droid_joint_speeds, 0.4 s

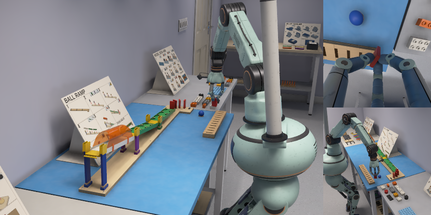R joints 63 43 89 10 46 40, 237 -501 95, 0 1 -100, -34 -94 -1, 6, tips 0 -14 147, 9 6 146, -6 5 146. Torso joints 272. Base. Camera -101 1548 679, 29 -91 -30, -95 -30 2

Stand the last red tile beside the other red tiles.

[-0.11, 0.10, -0.21, -0.02, 0.09, 0.83, 1.00, 0.000, 0.000, 0.000, 0.000, 0.000, 0.000, 0.000, 0.000, 0.000, 0.000, 0.000, 0.000, 0.000]
